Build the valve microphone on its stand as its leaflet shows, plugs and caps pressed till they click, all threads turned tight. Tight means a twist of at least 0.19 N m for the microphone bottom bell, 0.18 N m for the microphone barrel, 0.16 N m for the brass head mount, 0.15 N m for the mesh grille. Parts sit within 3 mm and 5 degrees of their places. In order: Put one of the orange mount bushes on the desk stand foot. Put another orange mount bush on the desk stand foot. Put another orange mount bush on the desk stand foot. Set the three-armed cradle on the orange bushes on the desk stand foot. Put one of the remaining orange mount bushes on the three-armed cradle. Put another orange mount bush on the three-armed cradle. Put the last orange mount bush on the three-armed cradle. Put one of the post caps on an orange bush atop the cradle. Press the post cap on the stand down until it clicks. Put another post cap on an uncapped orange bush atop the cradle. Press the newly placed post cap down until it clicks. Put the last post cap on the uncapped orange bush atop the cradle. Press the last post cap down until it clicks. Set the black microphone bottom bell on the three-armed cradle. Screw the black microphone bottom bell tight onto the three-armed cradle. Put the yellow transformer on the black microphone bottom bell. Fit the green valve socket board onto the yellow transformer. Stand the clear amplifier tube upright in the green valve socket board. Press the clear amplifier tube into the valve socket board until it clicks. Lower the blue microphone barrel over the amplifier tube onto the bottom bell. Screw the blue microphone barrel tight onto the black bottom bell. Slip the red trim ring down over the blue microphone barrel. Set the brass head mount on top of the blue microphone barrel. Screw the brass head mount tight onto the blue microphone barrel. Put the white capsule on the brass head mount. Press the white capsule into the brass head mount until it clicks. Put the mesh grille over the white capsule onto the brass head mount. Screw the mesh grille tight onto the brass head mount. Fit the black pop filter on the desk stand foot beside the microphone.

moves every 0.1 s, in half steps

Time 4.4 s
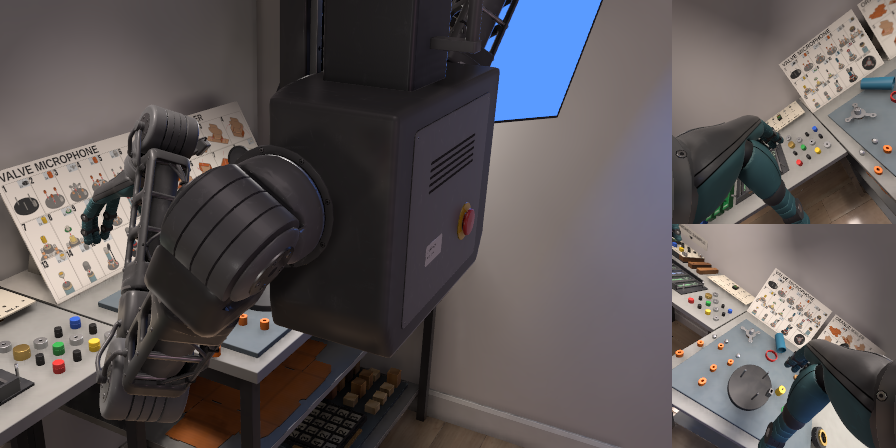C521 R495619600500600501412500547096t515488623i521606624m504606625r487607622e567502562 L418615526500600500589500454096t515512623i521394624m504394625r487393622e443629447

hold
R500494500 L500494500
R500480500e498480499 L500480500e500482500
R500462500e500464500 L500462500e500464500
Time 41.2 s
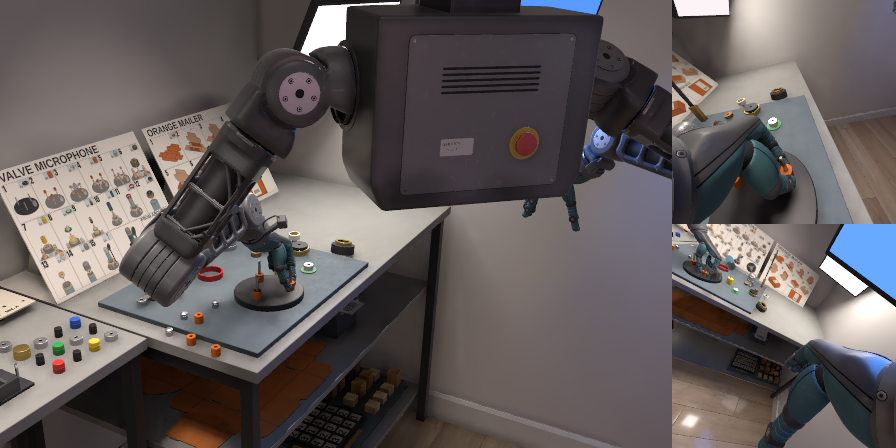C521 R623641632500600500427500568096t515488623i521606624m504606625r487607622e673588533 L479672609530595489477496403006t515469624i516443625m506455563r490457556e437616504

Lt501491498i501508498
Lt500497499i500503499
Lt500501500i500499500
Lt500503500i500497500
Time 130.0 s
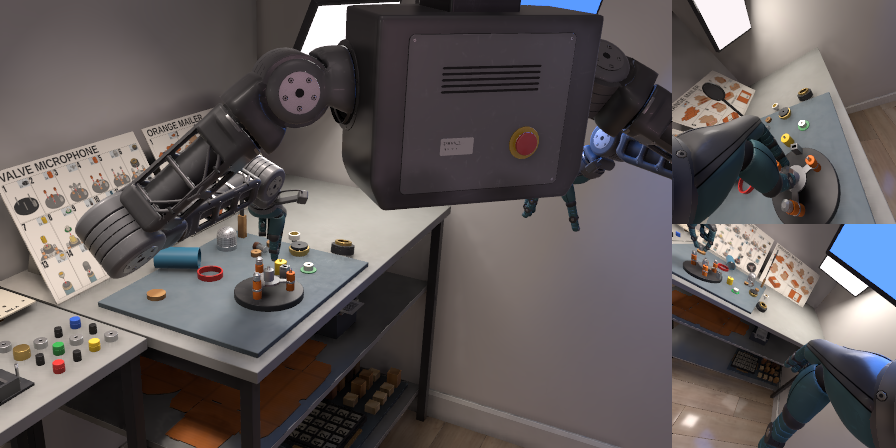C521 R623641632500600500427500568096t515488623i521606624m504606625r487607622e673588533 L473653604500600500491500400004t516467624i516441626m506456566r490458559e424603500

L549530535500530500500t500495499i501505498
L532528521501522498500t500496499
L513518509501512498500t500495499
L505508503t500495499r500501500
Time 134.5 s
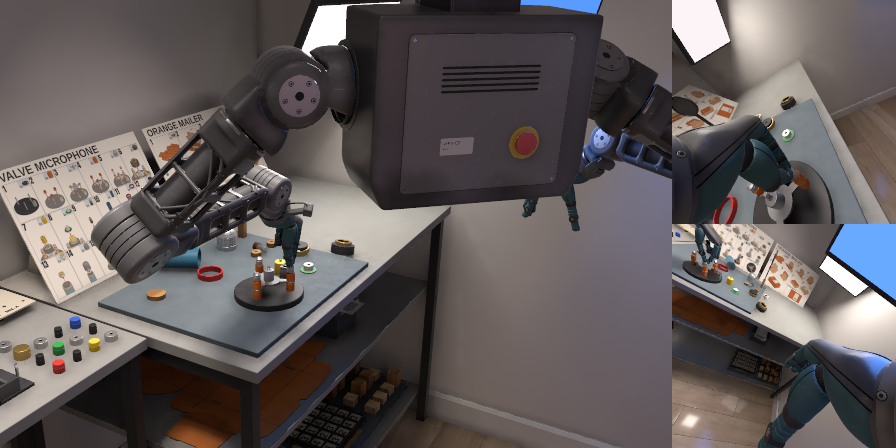C521 R623641632500600500427500568096t515488623i521606624m504606625r487607622e673588533 L479659609501600502478502402000t515459623i517448624m506456571r490460563e427607505

L497540483t500496499i500503499m500500497r500499498
L497540483t500496499i500503499
hold
hold
L497516490
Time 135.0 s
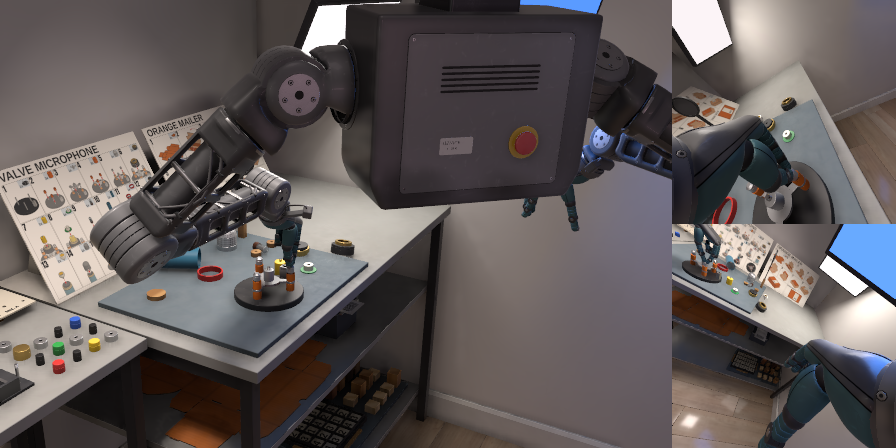C521 R623642632500600501427500568096t515488623i521606624m504606625r487607622e673588533 L479659609502600503478504402000t515460623i517449624m506456568r490459561e427607504

L500498497t500499500i500499500m500500502r500500501
L500498500t500507501i499493501r500501503
L500502500t500511501i499489501m500499504r500501505
L500512500t500510501i499489501m500500502
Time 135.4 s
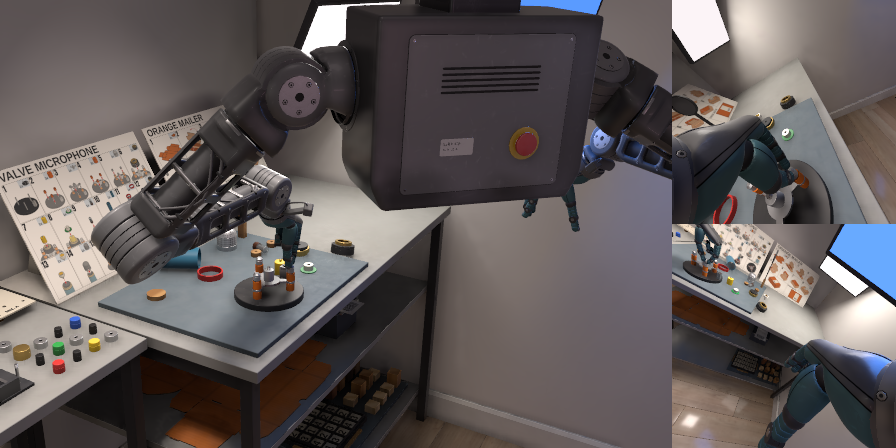C521 R623641632500600500427500568096t515488623i521606624m504606625r487607622e673588533 L479659608501600501478501402002t515465624i516442625m506456571r490460564e427608506

L502518501i499493500m500500502
Lm500500502
L502504501
Lm500500501
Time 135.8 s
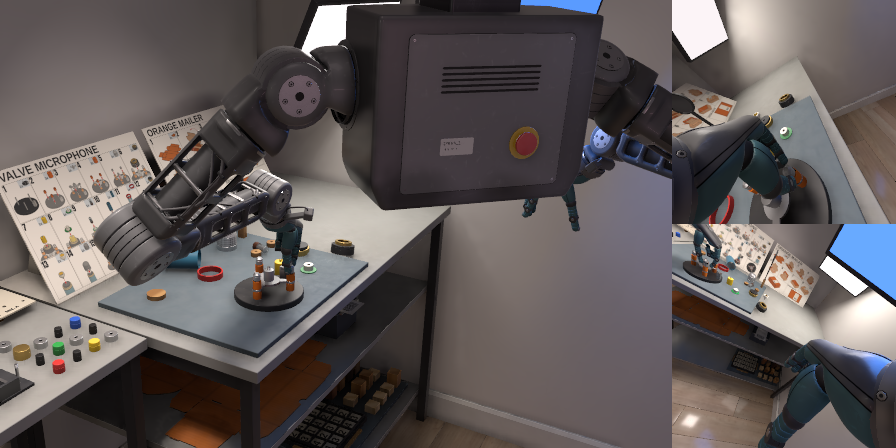C521 R623641632500600500427500568096t515488623i521606624m504606625r487607622e673588533 L479662608501600501478501402011t515471625i515435625m506456574r490460566e428608506

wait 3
Lt500494500i500504500
hold
Lt500495500i501504500
Lt500500499i501504500
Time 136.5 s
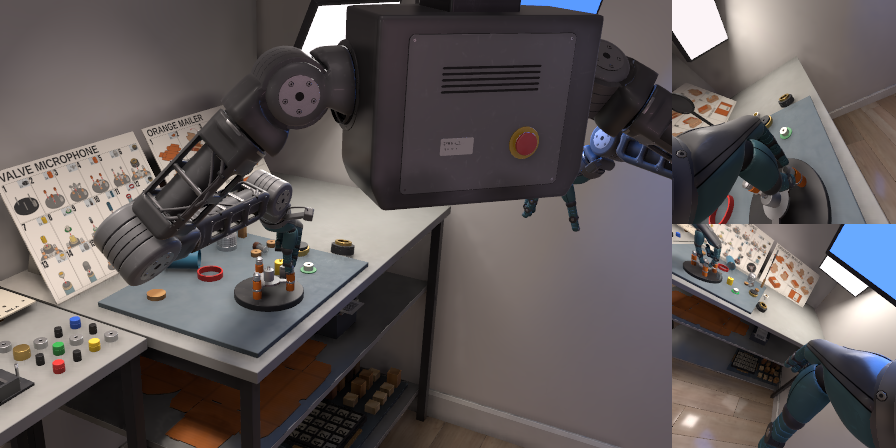C521 R623641632500600500427500568096t515488623i521606624m504606625r487607622e673588533 L479662608501600501478501402005t515467625i516439625m506456574r490460566e428608506

Li500504500
Li500503500
Lt500492498i500504498r500500499
Lt501486496i501509496m500500497r500500497
Lt502482495i503513495
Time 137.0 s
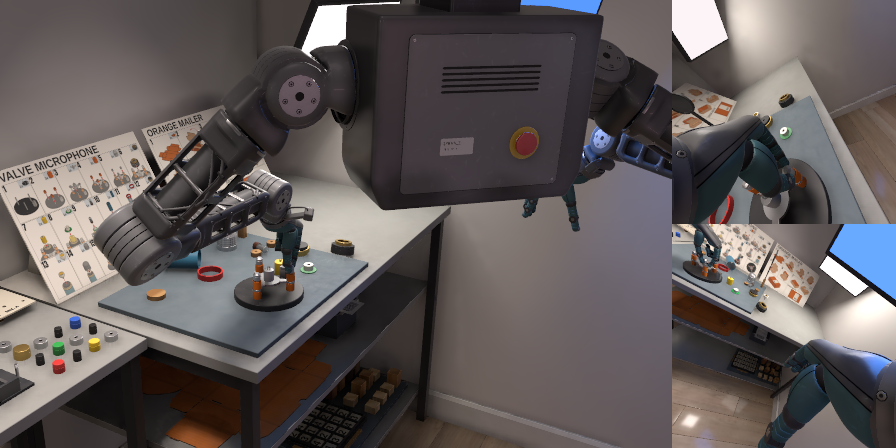C521 R623641632500600500427500568096t515488623i521606624m504606625r487607622e673588533 L479662608501600501478501402003t515467624i516441625m506456573r490460565e428608506

L500500500i502513495m500500497r500500497
L500498500m500500497r500500497
L502496501t501485495i502514495m500500497r500500497
Lm500500497r500500497
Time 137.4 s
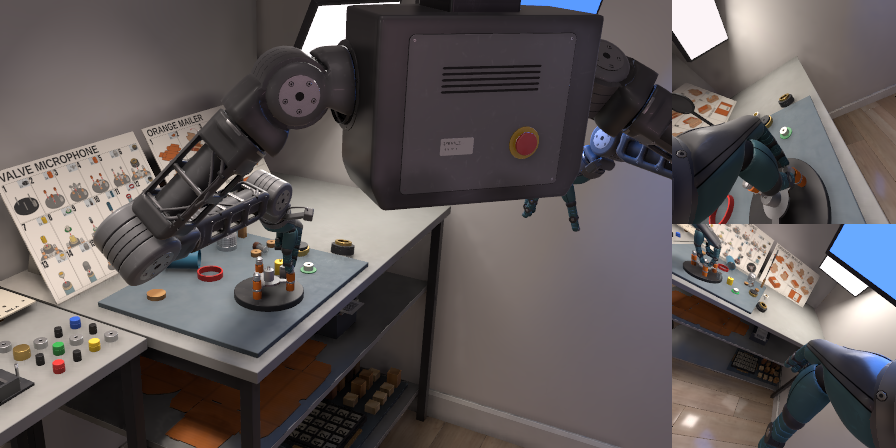C521 R623641632500600500427500568096t515488623i521606624m504606625r487607622e673588533 L479662608501600501478501402002t515465624i516441625m507456569r490460561e428608506

L500496503
Lm500500497r500499497
hold
hold
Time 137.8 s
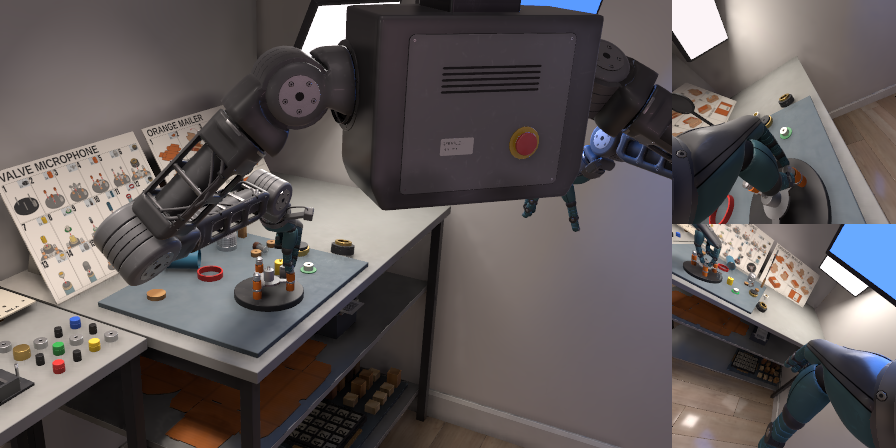C521 R623641632500600500427500568096t515488623i521606624m504606625r487607622e673588533 L479661608501600500478501402003t515466624i516441625m507456566r490459557e428608506

Lt501492498i501507498
L500496500t500499500i500499500m500500501r500501501
Lt500502500i500498500
Lt500504500i500496500
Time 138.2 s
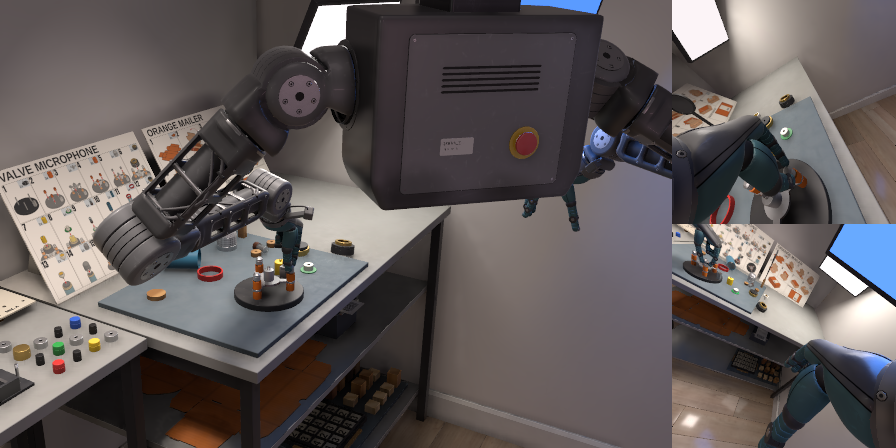C521 R623641632500600500427500568096t515488623i521606624m504606625r487607622e673588533 L479661608501600501478501402006t515468625i516439625m507456566r490460558e428608506

Lt500506500i499494500m500500502r500500502
Lm500499503r500500505
L500502500m500499504r500500505
Lm500500502r500500505
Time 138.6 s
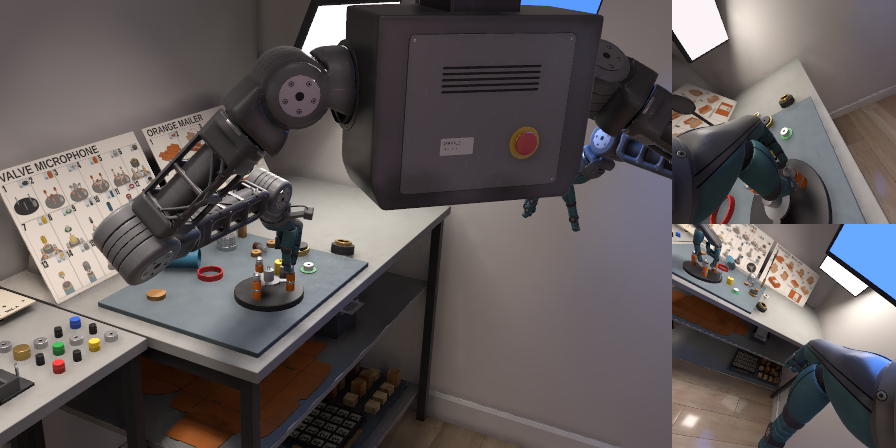C521 R623641632500600500427500568096t515488623i521606624m504606625r487607622e673588533 L479661608501600501478501402014t515473625i515433625m507455570r490460563e428608506

L500492500m499500502
L500474500m499500502r500500502
L500468500
Lm500500502r500500501
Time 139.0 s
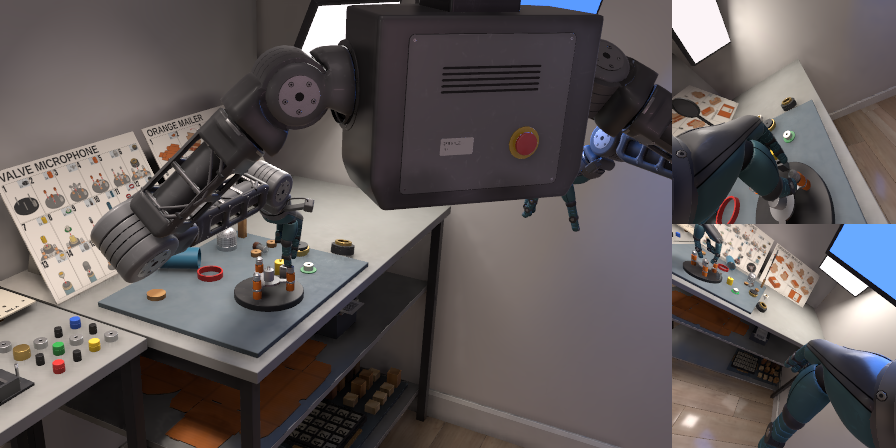C521 R623641632500600500427500568096t515488623i521606624m504606625r487607622e673588533 L479657608501600501478501402015t515473625i515433625m506455572r490460565e427607506

hold
L500500500
Lm500501501
Lt500501500i500498501m500501502
Lt500509501i500488502m499500512
Lt500523502i501476502m499489533
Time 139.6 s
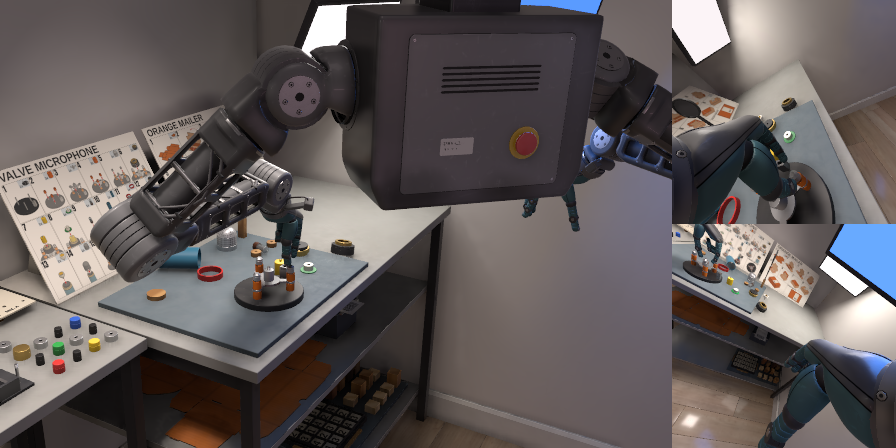C521 R623641632500600500427500568096t515488623i521606624m504606625r487607622e673588533 L479656608501600501478501402018t515476625i515429627m506457577r490460566e427607506

Lt500532500i504469499m498461547
Lt500529497i507475497m501441537
Li506486497m501456516
Li504495498m502473501
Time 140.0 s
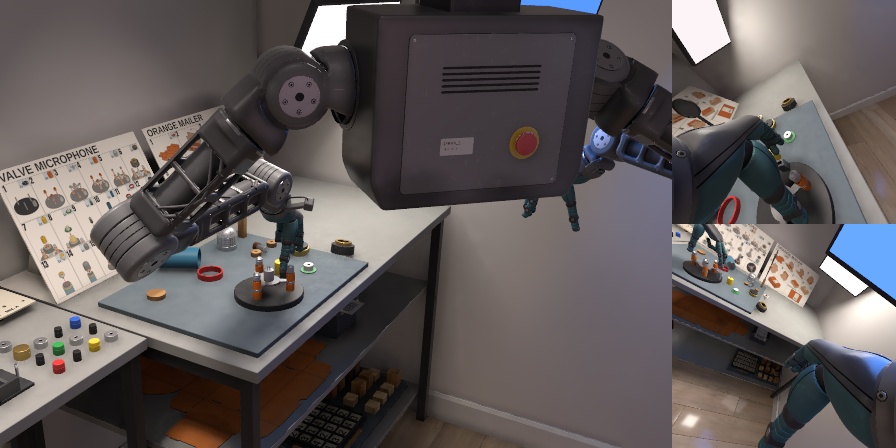C521 R623641632500600500427500568096t515488623i521606624m504606625r487607622e673588533 L479656608501600501478501402095t515510624i522396625m506404626r490460566e427607506

Lm501490499
hold
L506496512500498500500t500489501i501509501m500512500
L516488533499492502500t500485501m500512500
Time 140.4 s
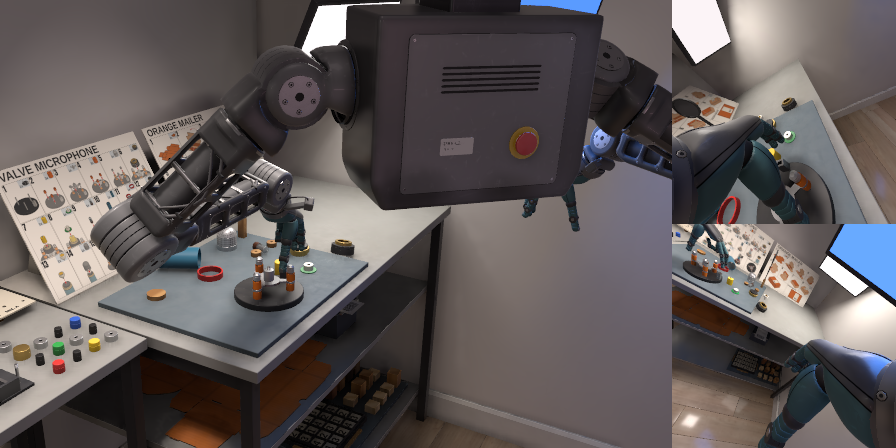C521 R623642632500600500427500568096t515488623i521606624m504606625r487607622e673588533 L479656609501600501479501402096t515509624i523397624m506397625r490460566e427608507

L529486560497486505500t500493501i500508501m500511500
L539492582495482507500t500495500i500506500
L545498596495480507500t500495500i500504500
L545500599495480507500t500497500i500503500e571532607
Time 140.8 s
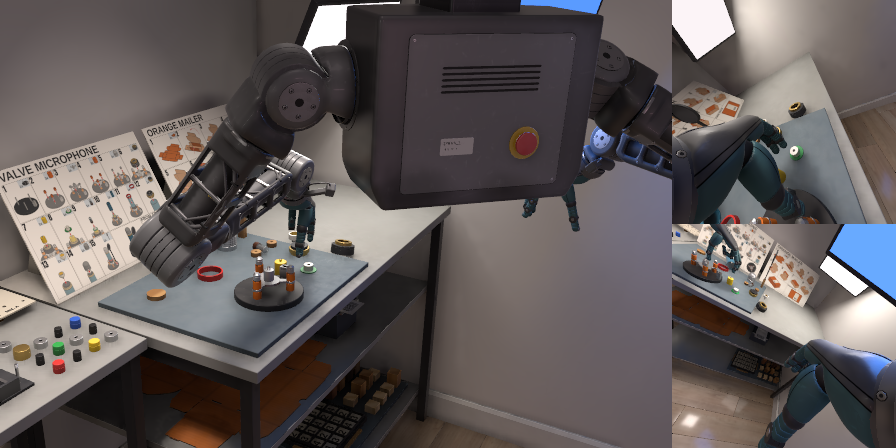C521 R623641632500600500427500568096t515488623i521606624m504606625r487607622e673588533 L486655624498600497490497401076t515498624i524408625m506408625r490460566e439617523

L546500597495480507500
L546498597495480507500
L546500597495480507500
L543500597495480507500
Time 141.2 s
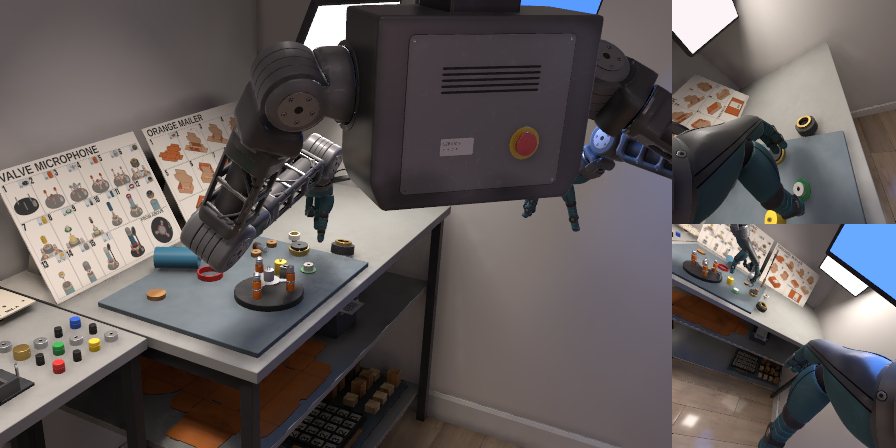C521 R623641632500600500427500568096t515488623i521606624m504606625r487607622e673588533 L496655644494600493505493400074t515498624i524409625m506408625r490460566e454619545

L543502597495480504500
L543504597495480504500
L542518592494480505500
L540538585494480505500e571442586
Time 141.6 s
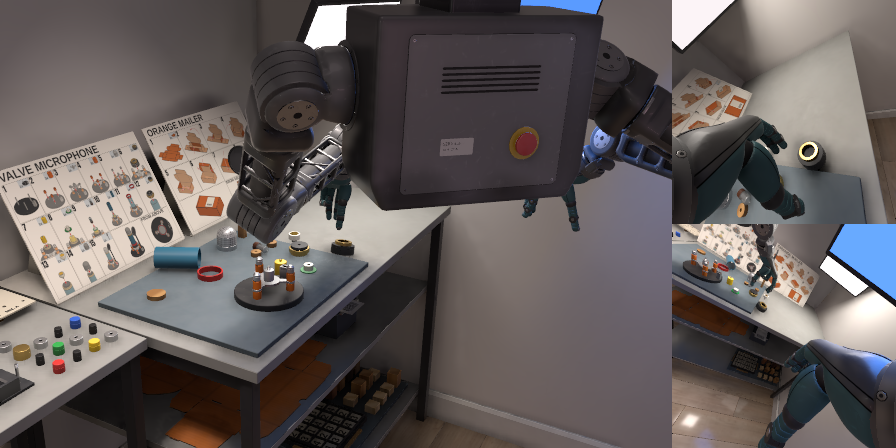C521 R623641632500600500427500568096t515488623i521606624m504606625r487607622e673588533 L504656663492599487519488403074t515498624i524409625m506408625r490460566e471613564

L531552567495482504500e555438574
L515554545498486503500e539448555
L505542523499490502500e524466532
L501524508e508482516
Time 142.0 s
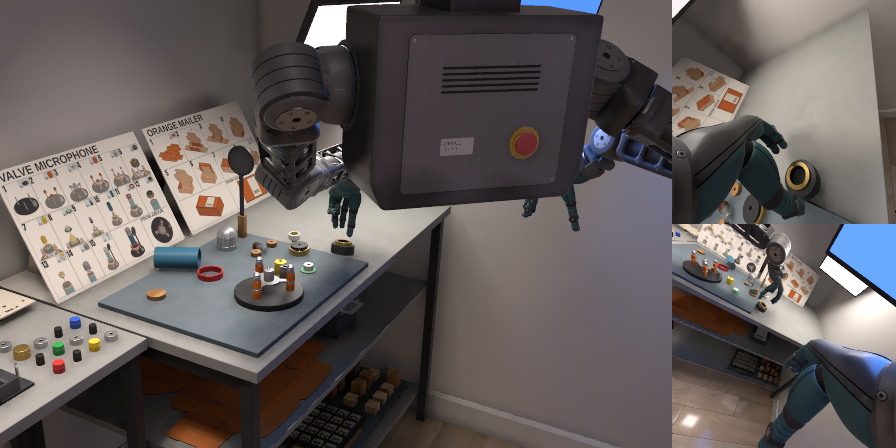C521 R623642632500600500427500568096t515488623i521606624m504606625r487607622e673588533 L509666673492598482529486406074t515497624i524409625m506408625r490460566e481602576

Le495492507
hold
hold
L500502500
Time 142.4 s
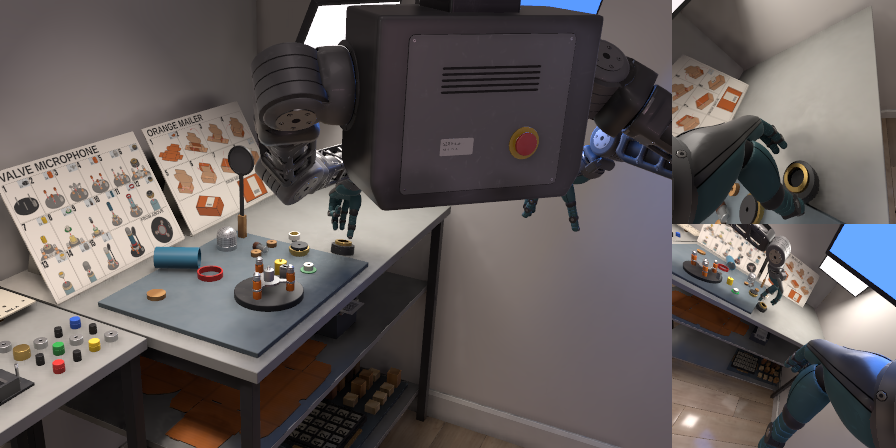C521 R623642632500600500427500568096t515488623i521606624m504606625r487607622e673588533 L509666673492598483530486406074t515497624i524409625m506408625r490460566e480601577

hold
hold
hold
L499518494e493496503
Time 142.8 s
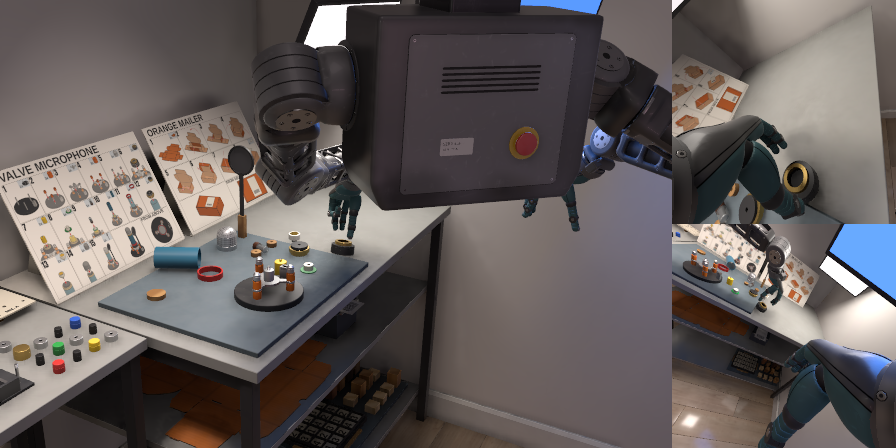C521 R623641632500600500427500568096t515488623i521606624m504606625r487607622e673588533 L509667673492598483530486406074t515497624i524409625m506408625r490460566e480601577

L500538490497500500500e498490506
L495544489e500490507
L500536493e501494506
L498522496e499498502
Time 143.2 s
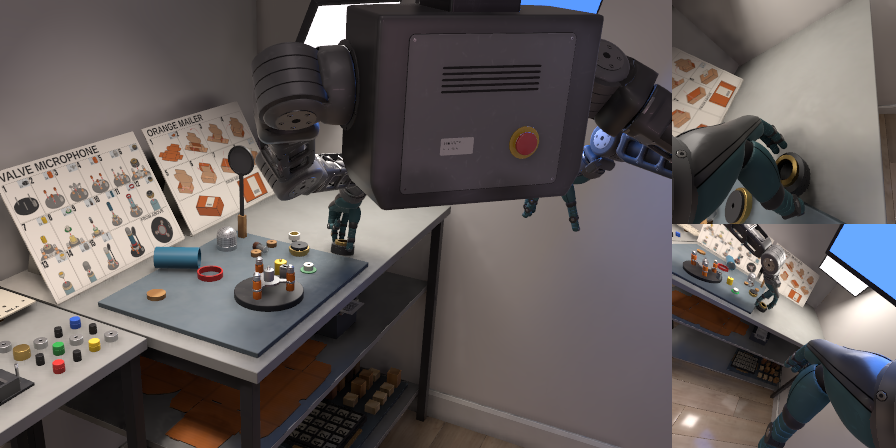C521 R623642632500600500427500568096t515488623i521606624m504606625r487607622e673588533 L509675671492598482530485406074t515497624i524409625m506408625r490460566e480599578

Le499498502
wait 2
L500500500
hold
Rm500499500
Ri498500500m500485500r500492501
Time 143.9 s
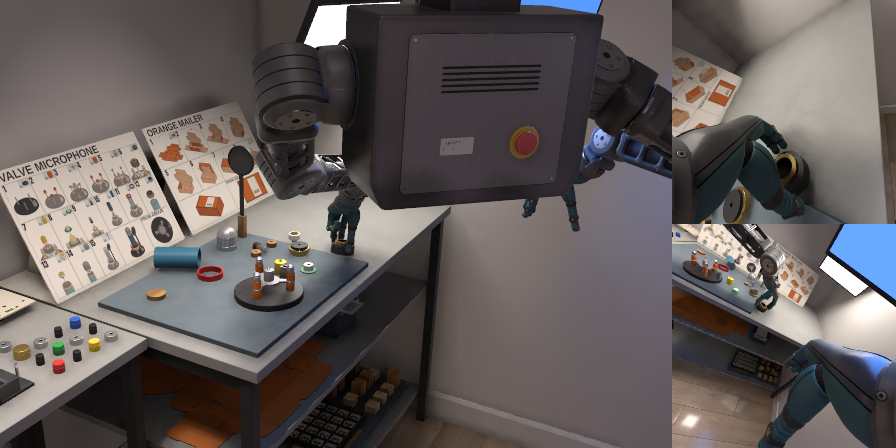C521 R623641632500600500427500568096t515488623i521606624m504606625r487607622e673588533 L509675671492598482530485406074t515497624i524409625m506408625r490460566e480599579

Ri496500500m500453485r500462496
Ri495500500m501445465r502438471
Rm502460454r502448450
Ri498500500m502484465r503475455
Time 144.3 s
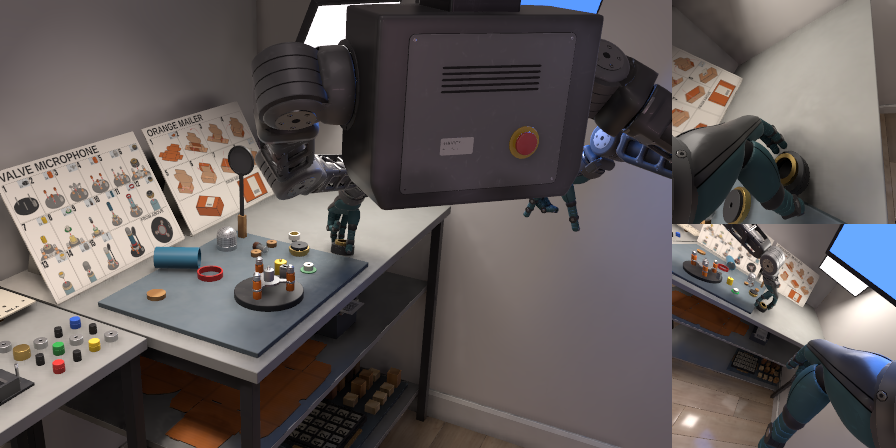C521 R623641632500600500427500568073t515488623i516604624m505548591r489544593e673588533 L509675671492598482530485406074t515497624i524409625m506408625r490460566e480599578

Rr501496474
Rr500500491
Rr500500496
Rt500511501i500489501 Lt500496500i500505500m500505500
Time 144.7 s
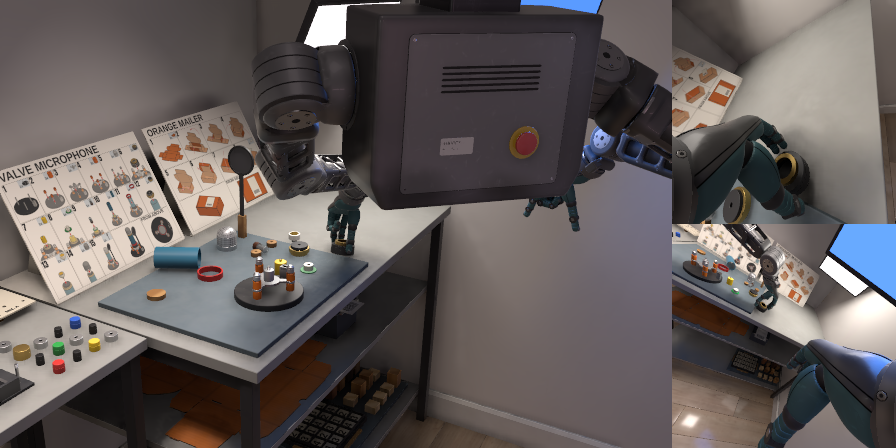C521 R623641632500600500427500568072t515488623i515606624m506544574r490540567e673588533 L509675671492598482530485406074t515497624i524409625m506408625r490460566e480599578

Rr500500499
Rt500514501i500486501 Lt500496500i500505500m500505500
Rt500512500i500487500 Lt500496500i500505500m500505500
Rt500513500i500487500 Lt500496500i500505500m500505500
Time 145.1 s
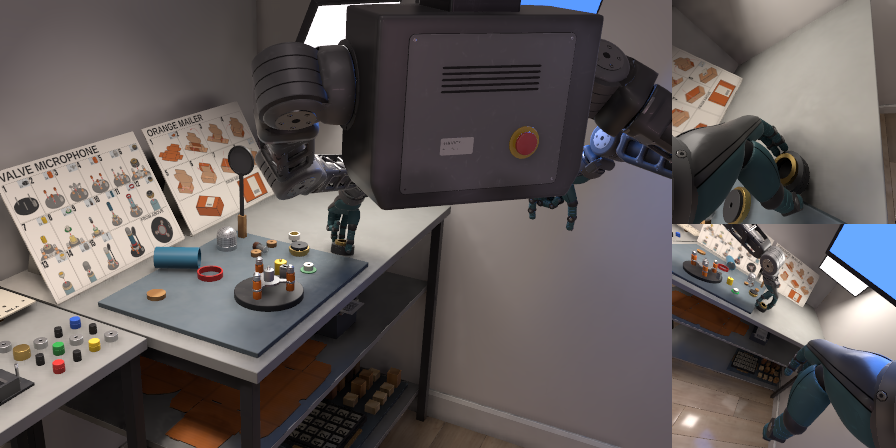C521 R623641632500600500427500568047t515504625i515588625m506544574r490540566e673588533 L509675671492598482530485406063t515493624i524415625m506414625r490460566e480599579

Rt500512500i500488500 Lt500496500i500505500m500505500
Rt500511500i500488500 Lt500496500i500505500m500505500
Rt500510500i500488500 Lt500496500i500505500m500505500
Rt500509500i500488500 Lt500501500i500501500m500505500
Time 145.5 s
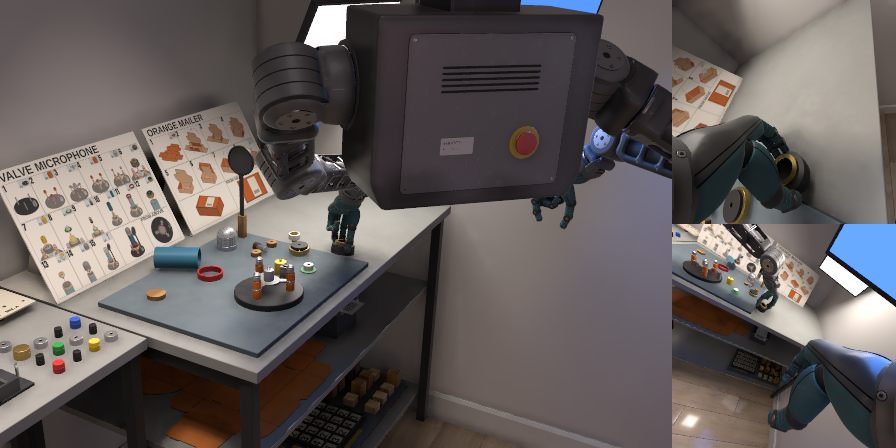C521 R623641632500600500427500568025t515518625i515572625m506544574r490540566e673588533 L509675671492598482530485406054t515489624i524421625m506420626r490460566e480599579

Rt500509500i500489500 Lt501495500i500502500m500502500
Rt500510500i500495500 Lt501486499i499505500m500504499r500500497
Rt500504500 Lt501477497i499510499m500508498
Rt500505498i501493498m500500499r500500499 Lm500509497r500500497
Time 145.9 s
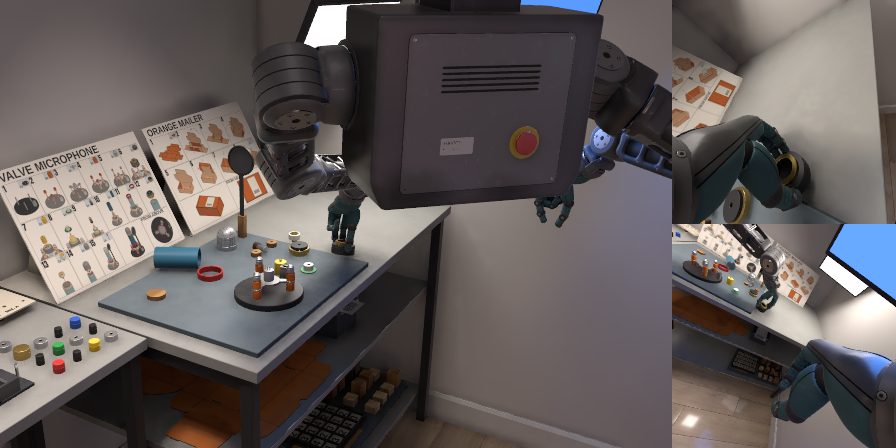C521 R623641632500600500427500568010t515528625i516563625m506544574r490540566e673588533 L509675671492598482530485406051t515487624i524421626m506421626r490460564e480599579

Rt500504500i500498500m499500500r500501500 Lt501477496i499513498m500512497r500500497
Rt500505499i500495499m500500499r500500499 Li499514498m500512497r500500497
Rt501512497i501490497m500500497r500500497 Lt502478496i499513498r500500497
Rt500501500i500499500m500500501r500499500 Lr500500497
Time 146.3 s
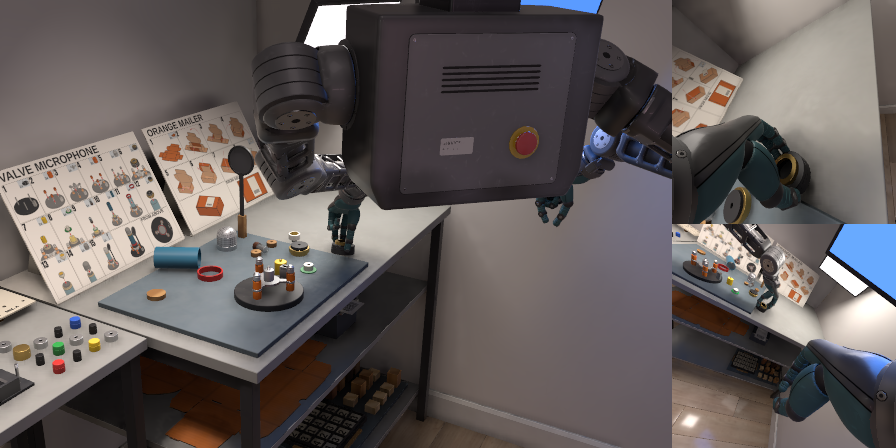C521 R623641632500600500427500568000t516535623i516556624m506544573r490540565e673588533 L509675672492598482530485406049t514486624i524422625m506422625r490460560e480599578

Rt501506498i501495498m500500499r500500499
R488502496501496498500t499495502i499507502m500500502r500500502 L500488500r500499498
R465506490503490495500i499506502 L501462498500502500500e470492503
R437512482507480493500 L500428497503504500500
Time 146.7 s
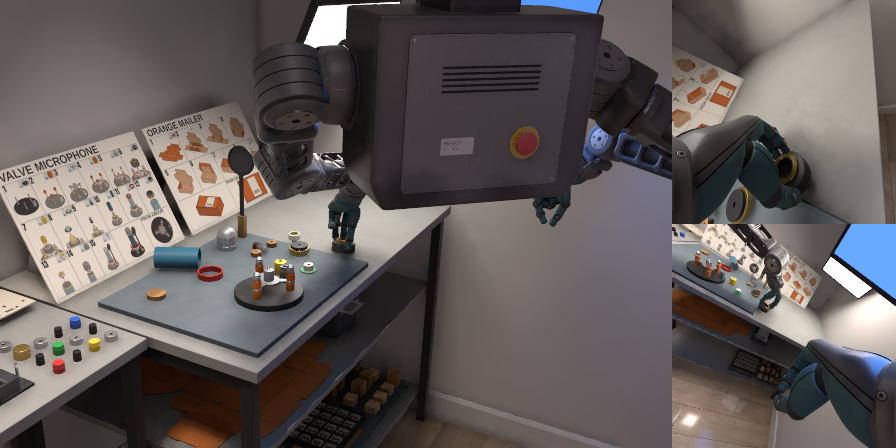C521 R620642631501600501425500566001t515535624i516558625m506544574r490540566e673588534 L509672671492598482530485406049t515486624i524422625m506422625r490459557e478598579

R410516475511472491500 L492400494504506498500r500499499
R397518468514468490500 L483396476505508496500
R393520468517466490500 L469408451505510496500
R393520468517466493500 L453436425505510496500r499499499
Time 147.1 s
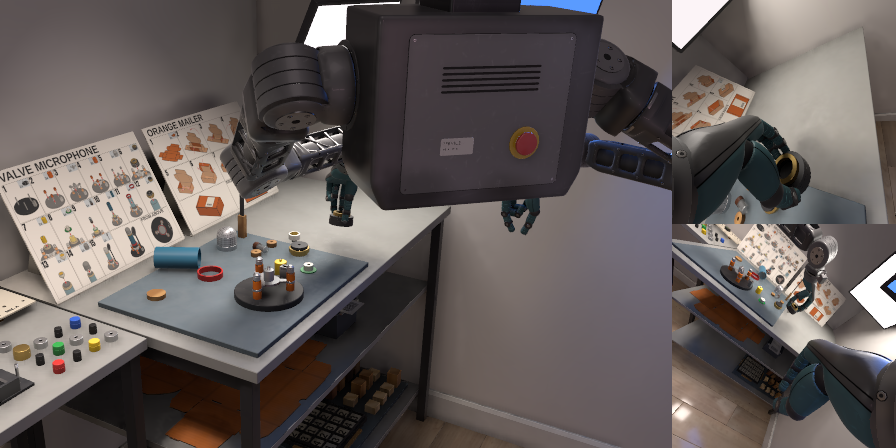C521 R601646626507599512413500548004t515533624i516560626m506544574r490540566e673589539 L506653667493599486524488404049t515486624i524422625m506422625r490458557e461599575

R394520469517466493500 L442464409505510496500
R396520467518466496500 L436486400505510496500
R396520467518466496500e470550535 L436498397505510496500e397508407
R396520467518466496500e459560527 L436500397503508495500e402496403
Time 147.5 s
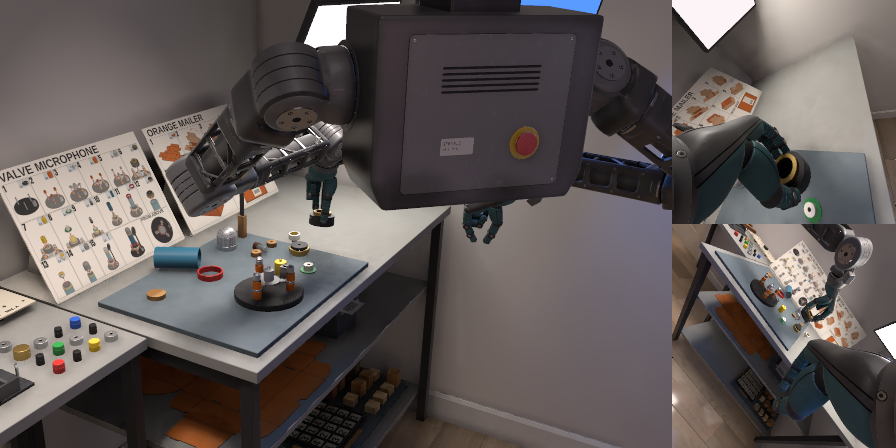C521 R579650620507596526403500526004t515533624i516560626m506544574r490540566e670596548 L494648648494599492517493402049t515486624i524422625m506422625r489457556e440602558

R394520469520466497500e451564524 L434502396503508495500e410488399
R394520469518464498500e446560520 L436500397505510493500e415478392
R397522468517464500500 L436502397506510495500e420466389
R397522468519466501500 L436502400505510496500
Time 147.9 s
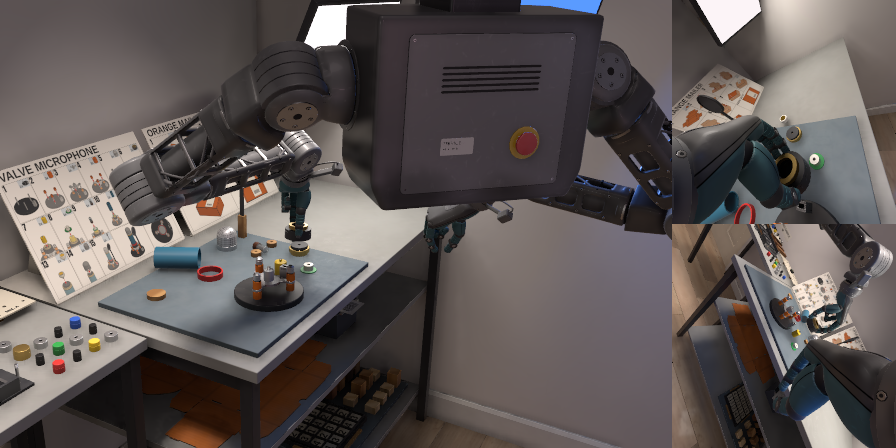C521 R558654614501592540400500502004t515533624i516560626m506544574r490540566e659608552 L480648627497600496510496401049t515486624i524422625m506422625r489457556e422597536

R397522468519466501500 L436510400503508495500
R397520468518466503500 L446520414503508495500
R399520469518466506500 L459532436503506495500
R401520471518466506500 L478530465502504497500
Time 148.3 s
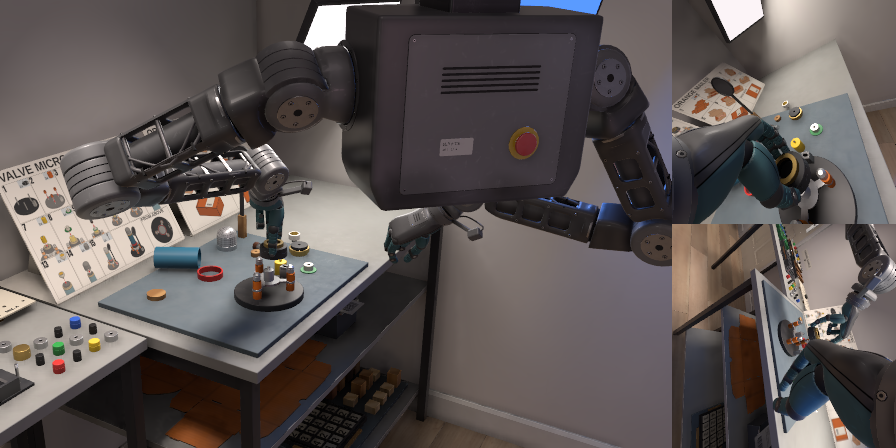C521 R536658608488586550403500478004t515533624i516560626m506544574r490540566e647618556 L469652609500600499505500400049t515486624i524422625m506422625r489457556e412587517

R401520471518466506500e439532520 L492518484
R399520472517466507500e438528525
R399522469516466509500e439522530 L497500500
R401522471517466510500e440518539
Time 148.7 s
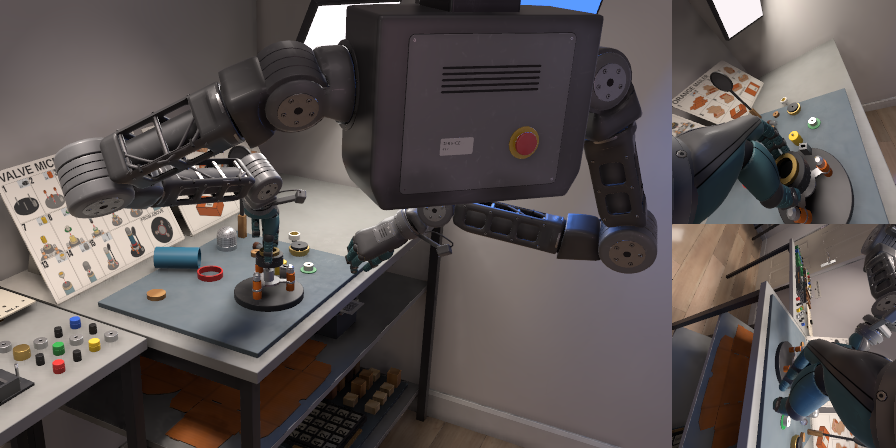C521 R515662602472578556411500455004t515533624i516560626m506544574r490540566e634624562 L468654607500600500504500400049t515486624i524422625m506422625r489457556e411586514

R401522471516466512500e440514543
R401520473515466510500e436510548
R403520475513466512500e436506552
R416518477512470511500
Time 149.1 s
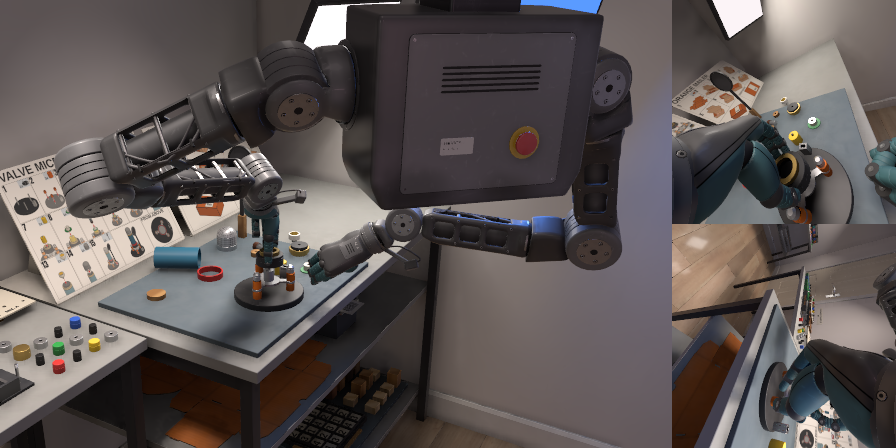C521 R493666597453569555424500435004t515533624i516560626m506544574r490540566e621626571 L468654607500600500504500400049t515486624i524422625m506422625r489457556e411586514

R438514483509478509500
R464508489504486505500
R483504496
hold
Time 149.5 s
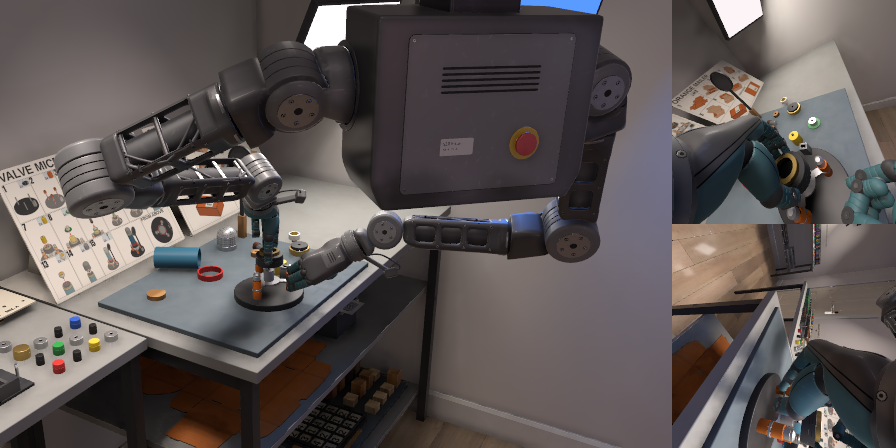C521 R484668594444564552432500427004t515533624i516560626m506544574r490540566e614626577 L468654607500600500504500400049t515486624i524422625m506422625r489457556e411586514

hold
hold
R500500500
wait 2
R492516504
R484530508502500501500
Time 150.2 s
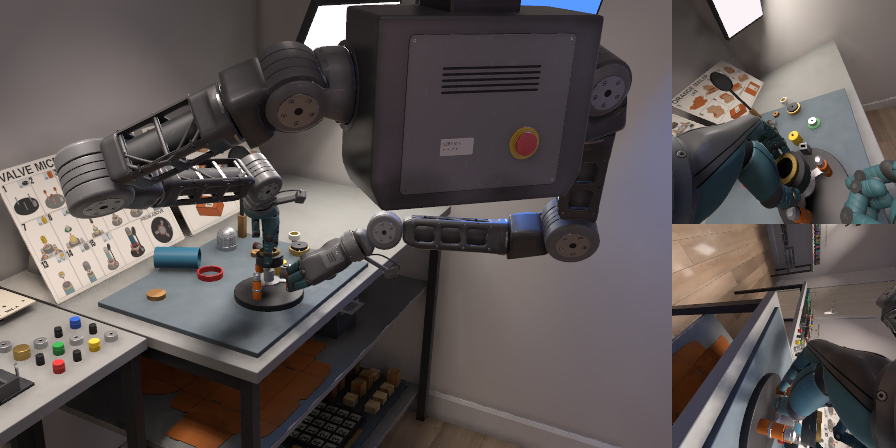C521 R484669594444565552432500427004t515533624i516560626m506544574r490540566e614626577 L468654607500600500504500400049t515486624i524422625m506422625r489457556e411586514

R483536510
R488534506
R498532503
R503526500
